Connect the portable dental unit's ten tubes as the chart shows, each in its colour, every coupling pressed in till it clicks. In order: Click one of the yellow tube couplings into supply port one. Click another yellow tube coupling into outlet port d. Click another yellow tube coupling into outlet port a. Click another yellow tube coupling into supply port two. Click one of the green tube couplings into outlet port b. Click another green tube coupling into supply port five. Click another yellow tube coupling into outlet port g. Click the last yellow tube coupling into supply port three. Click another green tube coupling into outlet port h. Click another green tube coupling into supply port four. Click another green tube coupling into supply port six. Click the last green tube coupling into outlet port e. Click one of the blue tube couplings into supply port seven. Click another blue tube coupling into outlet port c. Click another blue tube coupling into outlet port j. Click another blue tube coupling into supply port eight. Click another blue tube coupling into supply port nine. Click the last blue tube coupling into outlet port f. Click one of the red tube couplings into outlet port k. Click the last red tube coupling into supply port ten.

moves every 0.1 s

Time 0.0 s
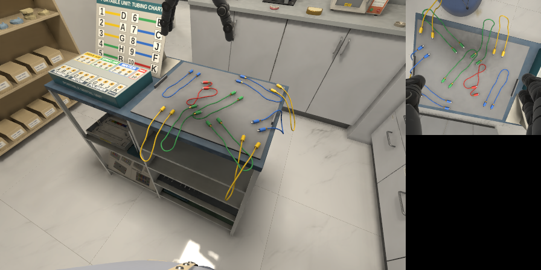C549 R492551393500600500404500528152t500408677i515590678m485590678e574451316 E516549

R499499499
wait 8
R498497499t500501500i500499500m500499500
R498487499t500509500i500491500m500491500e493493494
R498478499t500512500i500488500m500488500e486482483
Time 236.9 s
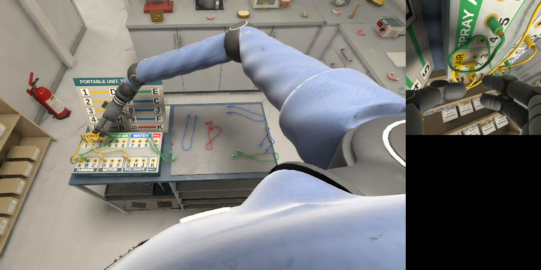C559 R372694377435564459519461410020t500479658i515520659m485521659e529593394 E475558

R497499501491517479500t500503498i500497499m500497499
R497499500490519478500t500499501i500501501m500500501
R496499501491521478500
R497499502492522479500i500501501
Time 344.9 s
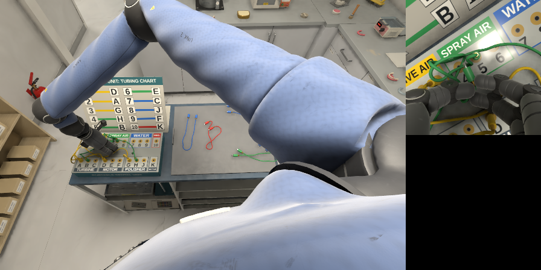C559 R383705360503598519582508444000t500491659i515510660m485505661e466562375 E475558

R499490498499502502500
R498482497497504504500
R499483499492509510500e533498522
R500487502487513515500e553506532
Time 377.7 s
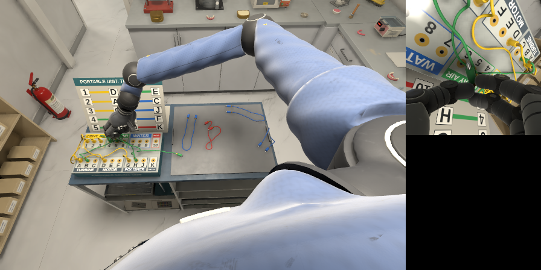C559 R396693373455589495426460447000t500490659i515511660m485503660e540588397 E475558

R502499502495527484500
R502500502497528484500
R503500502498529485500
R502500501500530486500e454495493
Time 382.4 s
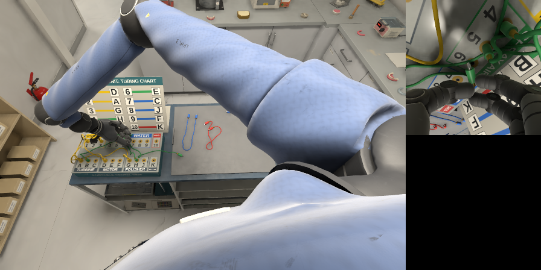C559 R404703374530590533444488582000t500490660i515511660m485504661e463564372 E475558

R499499499
R499498500
R499491500499497500500
R499484500496494501500
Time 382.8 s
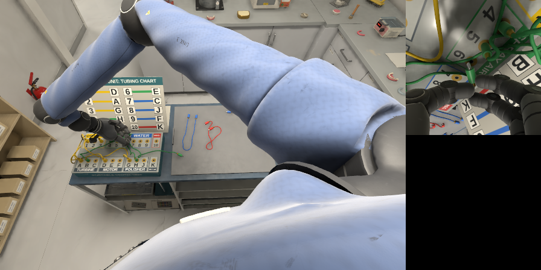C559 R403700374529590532441490580000t500490660i515511660m485504661e463563373 E475558

R500486500493487503500t500507495i500494497m500494496
R500491500490479504500
R499493499488474506500t500508495i500493497e532484523
R498493499488472507500t500510494i500492496m500492495e538483524
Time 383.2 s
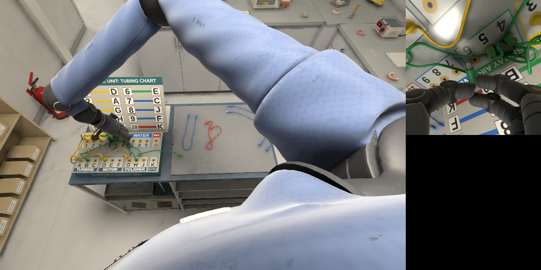C559 R402696374513596525419496558000t500490660i515511660m485504661e474555381 E475558

R498493498490471508500t500511493e540488523
R497494497491471509500t500512492i500490495m500491494e539489521
R497496496492471509500t500513491i500489494m500490493
R496495497494470510500
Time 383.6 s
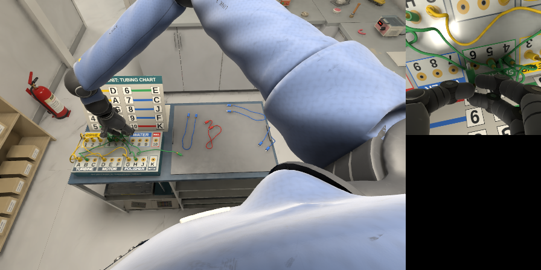C559 R400693373492599515402489518000t500490660i515511660m485504661e490548390 E475558

R496495498496470511500e540495517
R497497497497470512500e538497515
R496497497499470513500
R496499496500471513500
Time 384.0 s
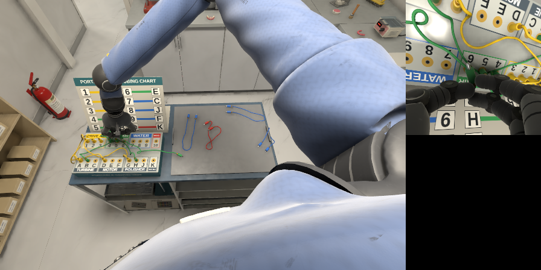C559 R398694372471596504407473474000t500490660i515511660m485504661e505548396 E475558

R496497498502472514500e547519513
R496498497503472516500
R497500497505472516500
R495499497507473517500e539523506
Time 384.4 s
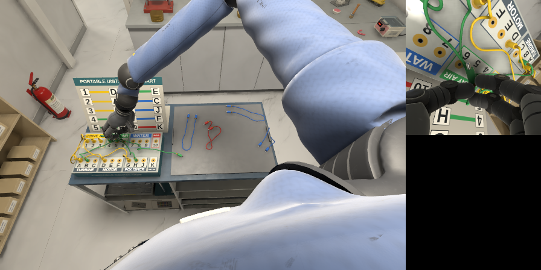C559 R395693371452587493435459437000t500490660i515511660m485504661e521553400 E475558

R495501496508474518500e540533504
R496503497509475518500e534530502
R496503498510476519500e527522501
R496504498511477520500e529529499
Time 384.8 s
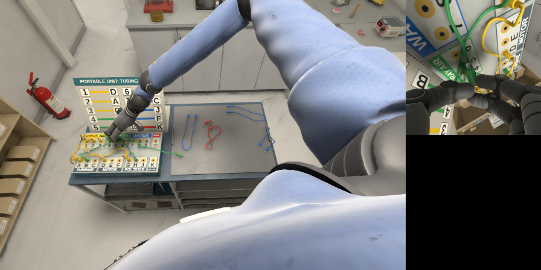C559 R393693370434574483475458413000t500490660i515511660m485503661e534563401 E475558

R497505498512480519500e531537497
R497505499512483518500
R497509498509488514500
R495510499506493509500
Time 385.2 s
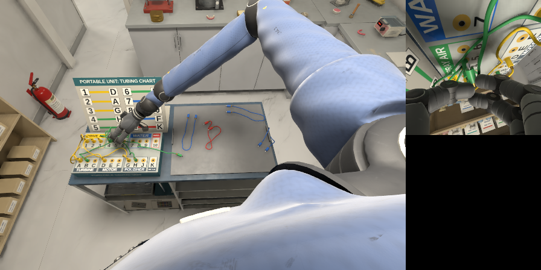C559 R391696370424561477505470405000t500490660i515511660m485503660e542575400 E475558

R497508498503497504500t500511492i500490495m500491494
R499502499501499502500t500508495i500493497m500494497
Rt500506496i500495498m500495497
hold
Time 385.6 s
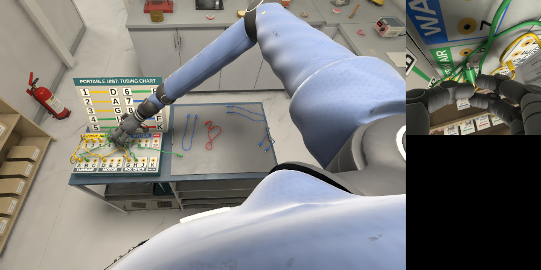C559 R390698370423559476507471404000t500490660i515511660m485503661e543578399 E475558

R500498499
R503493499502498499500
R506487500507496499500
R505488500514491498500t500507495i500494497e501484503
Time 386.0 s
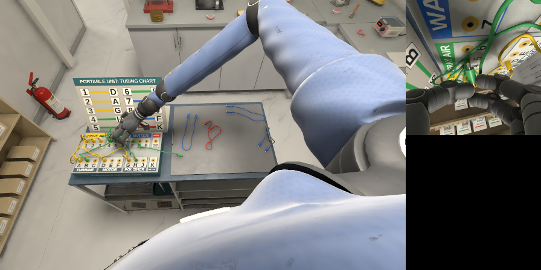C559 R392694370424561478512479403000t500490660i515511660m485503661e543574400 E475558

R503493499520485496500e491484502
R502495500524481495500e487483502
R502495500526479494500t500508495i500493497m500494496e482478502
R503497499525478493500t500510493i500492496m500493495e479481501
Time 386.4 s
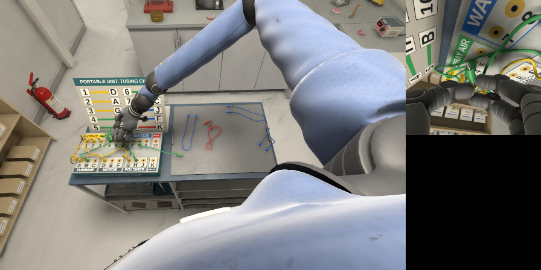C559 R394693370435574482540512409000t500490660i515511660m485503661e539566401 E475558

R503496500524477493500t500511493m500492495
R504498501523475492500t500512492i500490495m500491494e471477499
R503497500522474492500t500513491i500489494m500490493e472480498
R503498500521474492500e472483497
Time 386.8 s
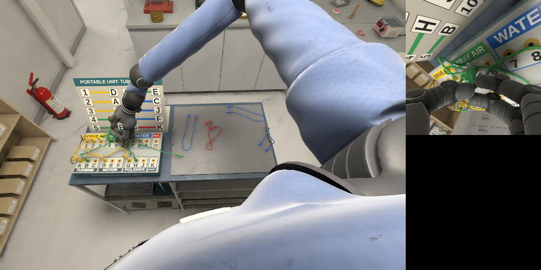C559 R396693371449585487572534439000t500491660i515511660m485503661e529556401 E475558

R503498500520474491500
R502498501519473490500
R502499500518472490500e470492494
R502499500516471489500e478504495
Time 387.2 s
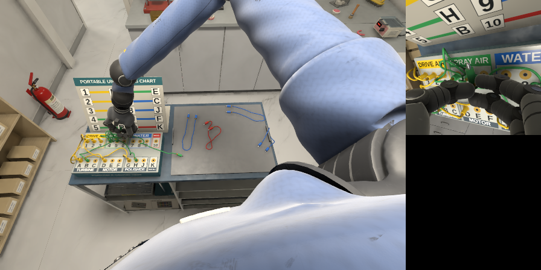C559 R399693373465594494593534485000t500491660i515511660m485503660e516548399 E475558

R504499501514471489500
R502499501513470488500e462485489
R502500500513470488500e466496489
R502500499511470487500e466497488
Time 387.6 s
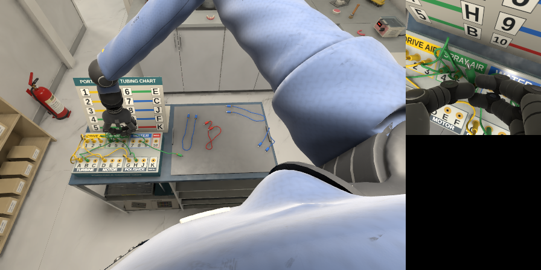C559 R401693374483598501593516534000t500491660i515511660m485503660e502544395 E475558

R502500500509470487500e466501487
R501500500508469486500
R503502500507469486500
R502499501505470486500e458490479
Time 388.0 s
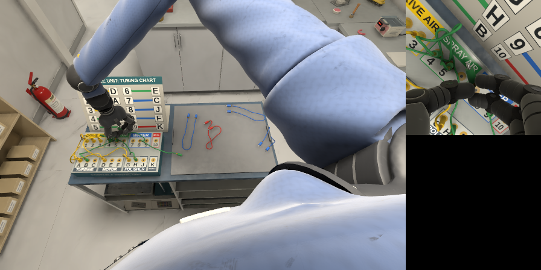C559 R402694375500600508567494574000t500491660i515511660m485503660e486540388 E475558

R502501500503470485500e465505482
R502501500502470484500
R503503500501470484500e462508477
R501502500500470483500e465512478
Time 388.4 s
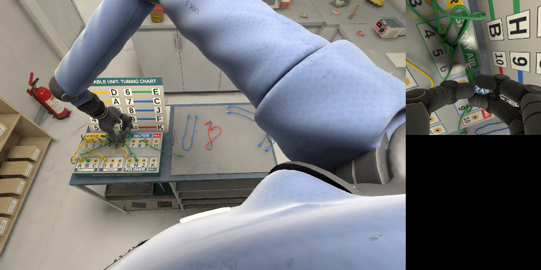C559 R404696376519597514524481595000t500491660i515511660m485503660e472541379 E475558

R501503499499470483500
R501503499497472484500
R501503500497476485500
R501507499498483488500
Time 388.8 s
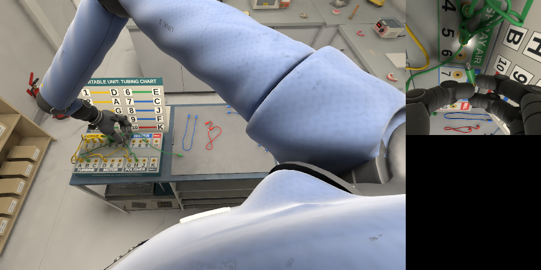C559 R405698376534592521480485597000t500491660i515511660m485503660e457543368 E475558

R501509499498489492500
R501506500499494496500t500511492i500490495m500491495
Rt500508495i500493497m500494497
Rt500506495i500494497m500495497
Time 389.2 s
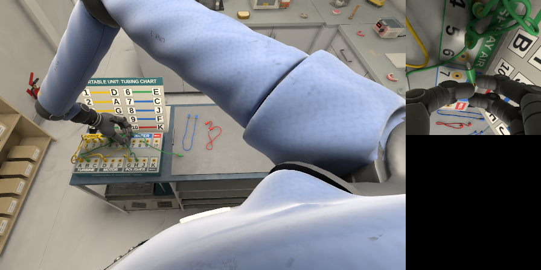C559 R406701376537590522472488595000t500490660i515511660m485503661e451546363 E475558

hold
hold
Rt500507496
R501502498e502509503
R502508495e505520506
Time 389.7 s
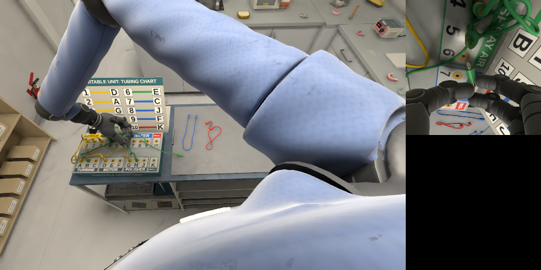C559 R406701376537590522472488595000t500490660i515511660m485503661e452546364 E475558

R502511494e506523505
R502509497e501516501
R500506499e499511499
R500504498
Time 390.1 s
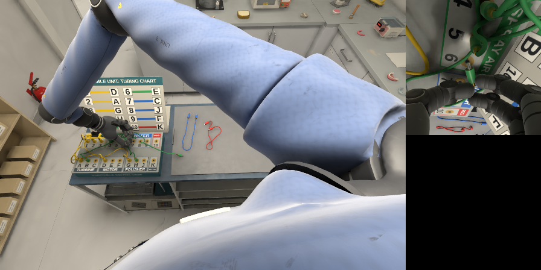C559 R406705375537590522472488595000t500490660i515511660m485503661e453553365 E475558

R498501496
R493499492
R490499488
R489499487
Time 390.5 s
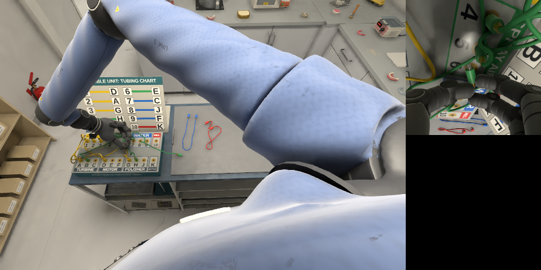C559 R404705372537590522473488595000t500490660i515511660m485503661e451553363 E475558

R493499490t500507495
R500498498t500507496
R505495504
R506491505
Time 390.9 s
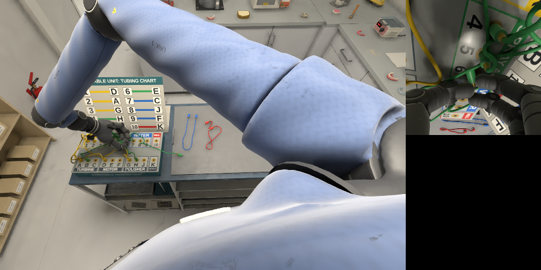C559 R403705371537590522473488595000t500490660i515511660m485503661e451553363 E475558

R504490503
R502494501
hold
R500499499
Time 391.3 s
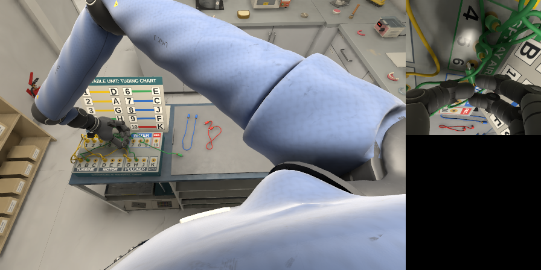C559 R404702372537590522472488595000t500490660i515511660m485503661e452551364 E475558

hold
R500495500501501501500
R500488500501504502500
R501485500502510506500
